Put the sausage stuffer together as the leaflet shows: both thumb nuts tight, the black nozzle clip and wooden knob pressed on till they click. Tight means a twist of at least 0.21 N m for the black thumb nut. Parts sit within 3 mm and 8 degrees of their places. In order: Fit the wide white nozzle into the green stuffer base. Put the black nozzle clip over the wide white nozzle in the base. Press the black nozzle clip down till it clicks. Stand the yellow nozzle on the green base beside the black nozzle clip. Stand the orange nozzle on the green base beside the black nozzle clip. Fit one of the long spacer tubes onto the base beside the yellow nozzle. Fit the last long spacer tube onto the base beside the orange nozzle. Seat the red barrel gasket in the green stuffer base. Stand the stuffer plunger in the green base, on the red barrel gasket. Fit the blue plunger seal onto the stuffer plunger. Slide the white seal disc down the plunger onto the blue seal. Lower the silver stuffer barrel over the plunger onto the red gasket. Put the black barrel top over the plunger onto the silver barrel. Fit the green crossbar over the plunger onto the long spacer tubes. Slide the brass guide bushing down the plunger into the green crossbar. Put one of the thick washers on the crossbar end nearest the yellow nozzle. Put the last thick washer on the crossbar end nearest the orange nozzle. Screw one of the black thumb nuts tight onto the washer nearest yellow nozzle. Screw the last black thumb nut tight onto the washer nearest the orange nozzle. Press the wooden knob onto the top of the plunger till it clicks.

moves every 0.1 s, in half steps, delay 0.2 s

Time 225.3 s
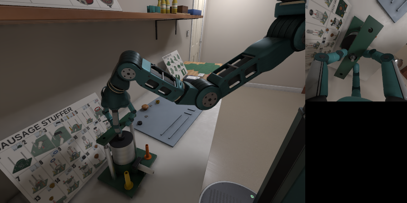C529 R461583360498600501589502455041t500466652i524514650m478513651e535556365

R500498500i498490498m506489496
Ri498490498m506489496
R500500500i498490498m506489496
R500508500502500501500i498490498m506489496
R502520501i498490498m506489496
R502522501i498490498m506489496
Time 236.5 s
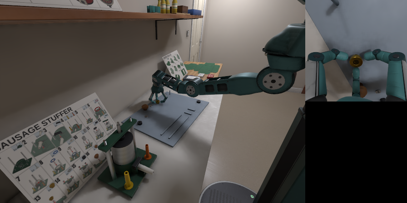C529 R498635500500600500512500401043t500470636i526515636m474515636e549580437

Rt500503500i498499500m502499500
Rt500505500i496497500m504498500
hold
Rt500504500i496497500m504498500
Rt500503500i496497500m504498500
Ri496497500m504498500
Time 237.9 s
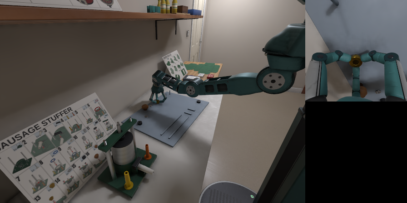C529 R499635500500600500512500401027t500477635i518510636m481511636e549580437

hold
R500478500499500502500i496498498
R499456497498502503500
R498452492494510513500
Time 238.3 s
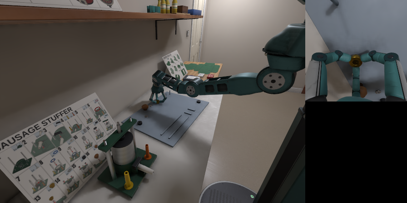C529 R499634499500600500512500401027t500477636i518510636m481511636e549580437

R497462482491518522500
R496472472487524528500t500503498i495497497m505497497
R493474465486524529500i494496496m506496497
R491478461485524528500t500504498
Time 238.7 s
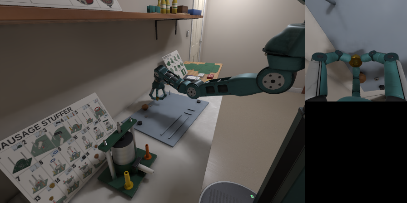C529 R497625496486599495501496400027t500477636i518510636m481511636e551585437

R491478459485524528500
R492480457483524527500
R490482456483524527500
R490482456482524524500
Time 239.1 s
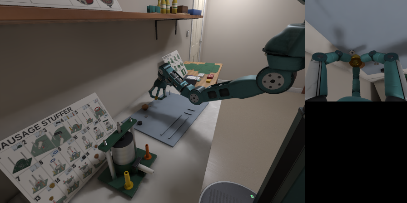C529 R495620487465593490486484402026t500478635i518510636m481511636e555593434

R488484455482524524500
R488484455481526523500
R490484456481526523500
R490482456479524522500
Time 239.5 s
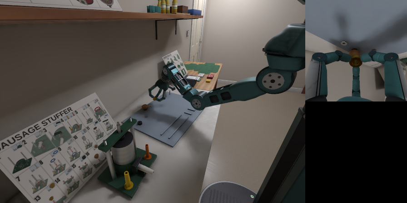C529 R492617478446583487473468409026t500478635i518510636m481511636e558600431

R490484456479524522500
R489484453477526521500
R489486453477526521500
R487482457477526521500
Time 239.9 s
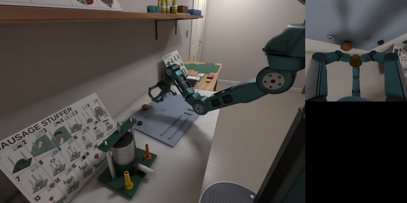C529 R490613469431571487463451421026t500478635i518510636m481511636e560605427

R485482460480524521500
R480476464481524523500
R476472466482524524500
R474468467481524526500m506495496
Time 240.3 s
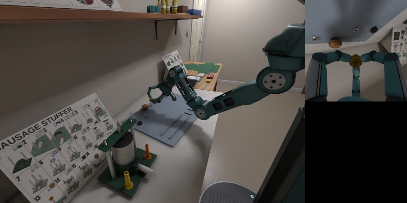C529 R486609460419558492459434437026t500478635i518510636m481511636e561609423

R475466465481524526500
R475466465480522525500
R477466465478522524500i494496496m505495496
R477464465478522524500
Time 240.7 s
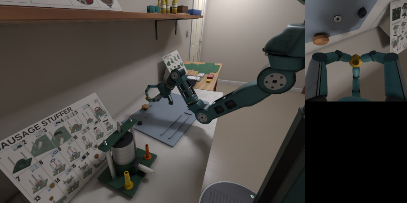C529 R480602453409541500463419454026t500478635i518510636m481511636e561612418

R478464463476520523500t500503499m505495497
R477464462473520523500m505495497
R478464463472520522500i495496497m505495497
R480464461471518520500t500503498i495496496m505495496
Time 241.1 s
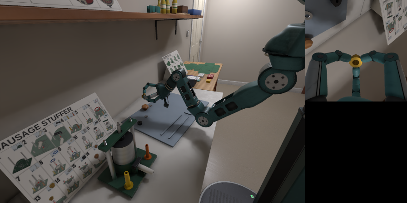C529 R476594446404526509472407474026t500478636i518510636m481511636e560614414

R480466461469516519500i495496497m505495497
R481466459469516519500i495496497m505495497
R481466459469516516500i495496497m505495497
R479466458467516515500i495496497m505495497
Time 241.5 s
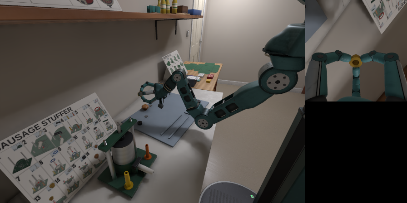C529 R471586438403516517484401498026t500478636i518510636m481511636e558614410

R479470458465514514500i495496497m505495497
R482472458465514511500i495496497m505495497
R482472458465512511500i495496497m505495497
R480474457464512508500i495496497m505495497
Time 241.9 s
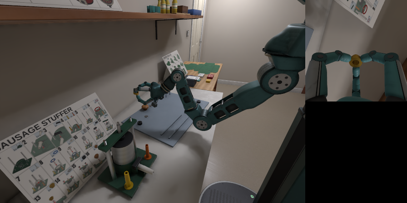C529 R467580429404512525494403523026t500478635i518510636m481511636e554612406

R481476455464512505500i495496497m505495497
R481478455462510504500i495495497m505495497
R481480455461510502500i495495497m505495497
R481482455462510500500i495495497m505495497
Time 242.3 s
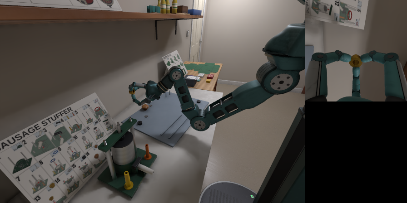C529 R463575420406514530502412548026t500478635i518510636m481511636e548609402

R482482453462510497500i495495496m505495496
R481486451463508495500i495495496m505495496
R481488451462508493500i495495496m505495496
R484490450463510491500i495495497m505495496
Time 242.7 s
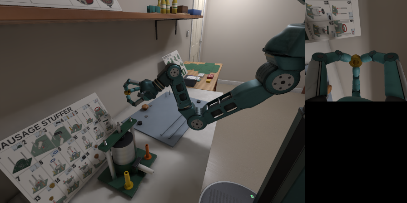C529 R459572411408524531505429570026t500478635i518510636m481511636e543603398

R486490451462510488500i495496497m505495496
R486492451464508487500i495496497m505495496
R486492451465508485500i495495497m505495497
R487494449467508481500i495495497m505495497
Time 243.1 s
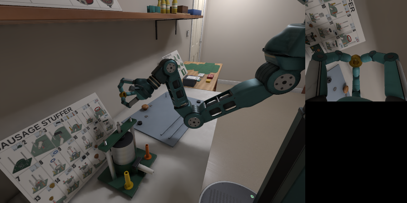C529 R456570400413540529505449586026t500477635i518510636m481511635e537597394

R489494450468510480500i495495497m505495497
R491496450469510478500i495495497m505495497
R492496452470510476500i495495497m505495497
R495496452471508475500i495495497m505495497
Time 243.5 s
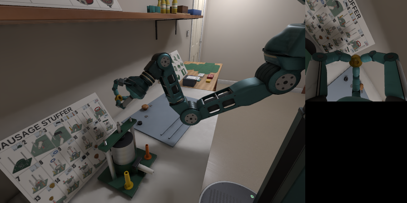C529 R454570390422558524506470595026t500478635i518510636m481511635e532589390

R495498455475510472500i495495497m505495497
R497498456476510471500i495495497m505495497
R499498457477510469500i495495497m505494497
R500498458480510468500t500504498i495495496m505494496
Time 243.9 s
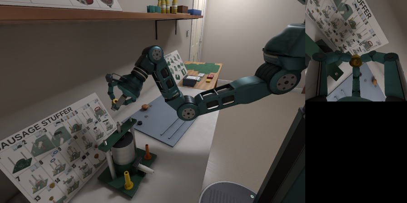C529 R453570380437576516509487599026t500478635i518510636m481511636e527579386

R504498460482510468500i495495496m505494496
R507498462486510465500i495495496m505494496
R508498465487510464500i496495497m505494497
R511500467490508463500i496495497m505494497
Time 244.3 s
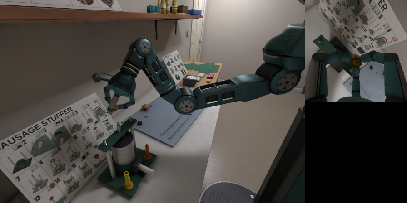C529 R454570371458590509515497599026t500478635i518510636m481511635e524568383

R514500471490508463500i496495497m505494497
R514502474492508464500i495495496m505494496
R515504476493508465500i495495496m505494496
R509508482492508471500i496495496m505494496
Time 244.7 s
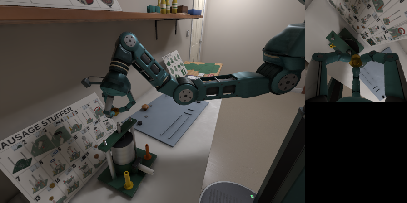C529 R458571365485599505521499598026t500478635i518510636m481511636e522555381

R501510487491508480500i496495497m505494497
R497512493494506491500i496495497m505494497
R498512499i496495497m505494496
Ri496495497m505494496
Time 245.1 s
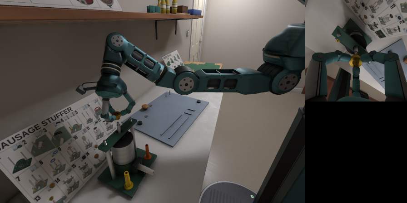C529 R459573361500600500526500597026t500478635i518510636m481511636e521547380

Ri496495497m505494496
Ri496495497m504494496
Ri496495497m504494496
R500502500i496495497m504494497
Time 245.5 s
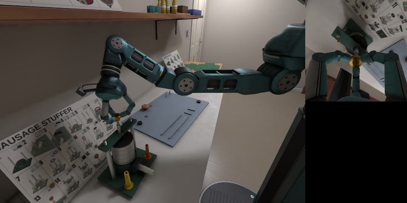C529 R459574361500600500526500597026t500478635i518510636m481511636e521548380

R500512500i496495497m504494497
R499524502i496495497m504494497
R499526502i496495497m504494497
R499520502i496495497m504494497
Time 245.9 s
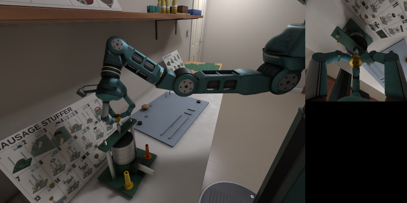C529 R459577361500600500526500597026t500478635i518510636m481511635e521551380

R502514501i496495497m504494497
R502510501i496495497m504494497
R502506501i496495497m504494497
R500502500i496495497m504494497
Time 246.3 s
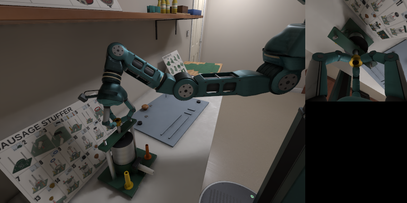C529 R459580362500600500526500597026t500478635i518510636m481511635e521554380

Ri496495497m504494497
Ri496495497m504494497
R500502500i496495497m504494497
R500514500i496495497m504494497
R498530499i496495497m504494497
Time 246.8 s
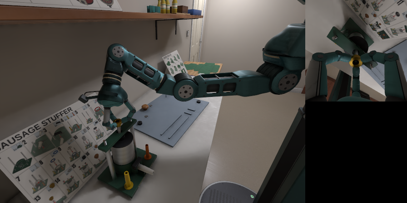C529 R459581362500600500526500597026t500478635i518510636m481511635e521554380

R497532501i496495497m504494497
R497526501i496495497m504494497
R499520502i496495497m504494497
R500518500i496495497m504494497
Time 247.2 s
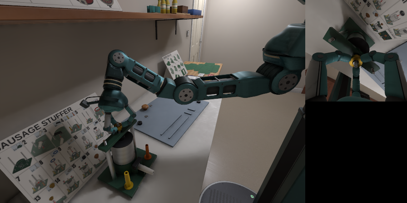C529 R458586362500600500526500597026t500478635i518510636m481511635e522558380

R500516500i496495497m504494497
R500512500i496495497m504494497
R500506500i496495497m504494497
Ri496495498m504494497
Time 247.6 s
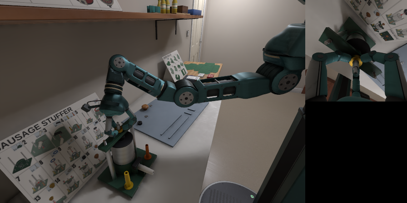C529 R458590362500600500526500597026t500478635i518510636m481511635e522561380

Ri496495498m504494497
Ri496495497m504494497
Rt500503499i497496498m503495498
Rt500501499i499499499m501498499
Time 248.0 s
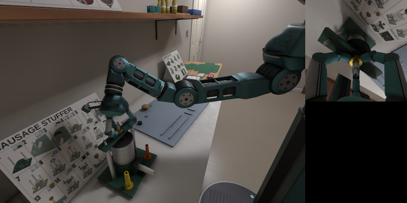C529 R459590362500600500526500597026t500478635i518510636m481511635e522562380

Rt500499500i501500500m499500500
Ri501501500
Rt500498500i502501500m499501500
Rt500497500i502501500m498501500
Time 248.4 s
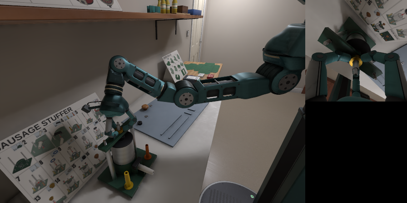C529 R458590362500600500526500597029t500477636i519511637m480512636e522562380

Rt500496500i503502500m497502500
Rt500498500i502501500
Ri502501500
Ri502501500
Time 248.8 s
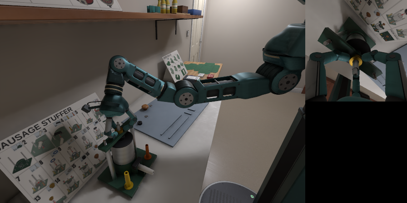C529 R458590362500600500526500597036t500473636i522513637m477513636e522562380

R500496500t500500501
R500476500
R499454502
R502434508499506502500
R505432522500514500500
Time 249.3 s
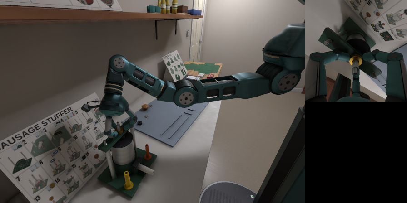C529 R458587362500600500526500597037t500473636i524514637m477514636e522558380

R513450555500526500500
R517476589500534500500
R522502608500538500500
R521514610500538500500
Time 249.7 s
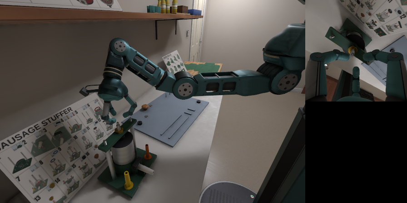C529 R460575369499600500539501592037t500473637i524514637m477514636e522556386

R522524608500540500500
R521528605500540500500
R522534604501538498500
R522536604501538498500
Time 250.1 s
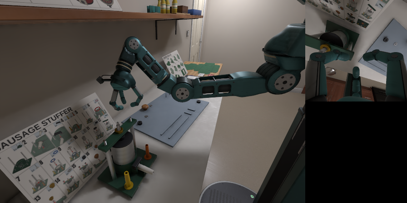C529 R464578392498600500563501578037t500473637i524514637m477514636e525567399

R522540604501540498500
R522542601501540498500
R521542598501538498500
R521542598500538500500
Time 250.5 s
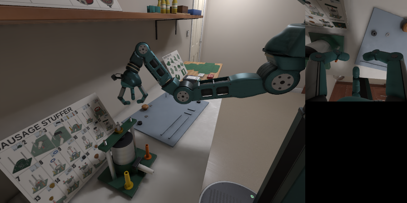C529 R469586414499600500582501557037t500473637i524514637m477514636e530575410

R521544598500540500500
R521546598500540500500
R521546598502540501500
R521546598503540499500
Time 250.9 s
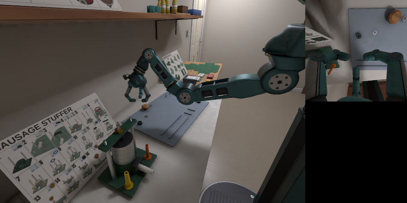C529 R473595434500600499595501532037t500473637i524514637m477514636e536581419

R520546600501538498500
R520548600500538500500
R522548601502540501500
R522548601502540501500
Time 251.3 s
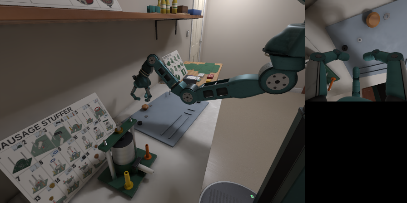C529 R478605455500600499600500504037t500473637i524514637m477514636e542583427

R521548603502538501500
R520548600502536501500
R518550592502536501500
R515548578502532501500
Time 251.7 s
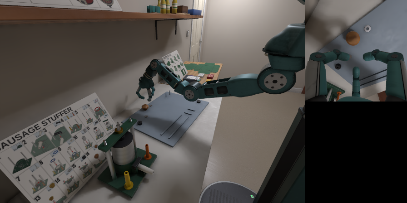C529 R482615476500600499597500476037t500473637i524514637m477514636e547581434

R509542550502524501500
R502534523502514501500
R498524503
R498516499
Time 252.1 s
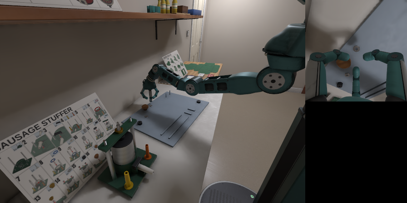C529 R485625490500600499590500457037t500473637i524514637m477514636e548578438

hold
R500502500
hold
hold
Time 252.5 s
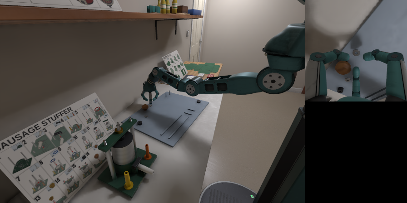C529 R485628490500600500590500456037t500473637i524514637m477514636e549579438

R500520500t500502500i498499500m501499500
R500540500501500498500t500502499i497498499m503499499
R501546498t500501500i498499500m501499500
R500534500t500501499i498499499m502499499
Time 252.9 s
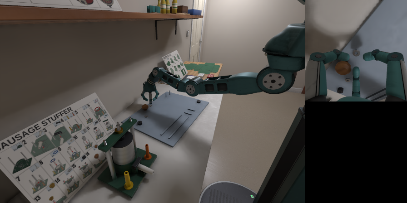C529 R485630490500600500590500456036t500474636i523513637m477513636e549580437

R500524500t500500501i501500500m500500501
R500516500
hold
hold
